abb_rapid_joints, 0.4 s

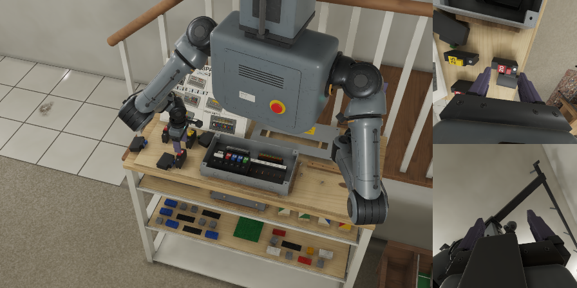R joints -43 23 -21 131 44 72 143, 240 -246 636, 38 0 92, 73 61 -31, 94. L joints -48 26 20 102 -49 -45 145, 107 442 129, 0 0 -100, -98 -18 0, 58. Torso joints 769. Base. Camera -1054 -428 1625, 59 36 -72, 49 -87 -3
T_ROB_R: MoveAbsJ [-43.2,22.9,-20.8,130.8,44.1,72.3,142.6], vmax, fine, tool0;
T_ROB_R: g_MoveTo 94.0;
T_ROB_L: MoveAbsJ [-47.7,25.9,20.4,101.8,-49.4,-45.3,145.1], vmax, fine, tool0;
T_ROB_L: g_MoveTo 58.2;
Set_torso [769.4];
Set_base [0.0,0.0,0.0];

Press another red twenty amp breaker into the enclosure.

T_ROB_L: MoveAbsJ [-47.8,26.1,20.7,101.5,-49.5,-45.1,144.9], vmax, fine, tool0;
